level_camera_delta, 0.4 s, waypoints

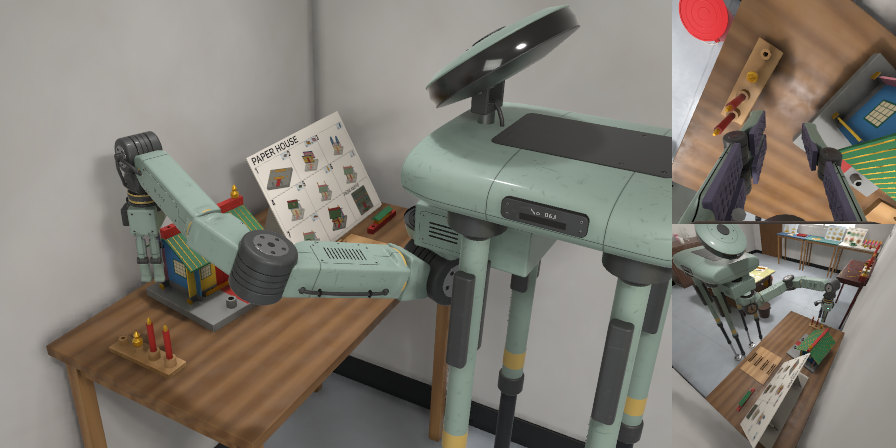R -371 715 1222, -1 100 0, 1 0 100, 36. Base. Camera 893, -1 45 89, 100 1 0

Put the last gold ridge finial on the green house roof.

R458539449500500500500 B500500500
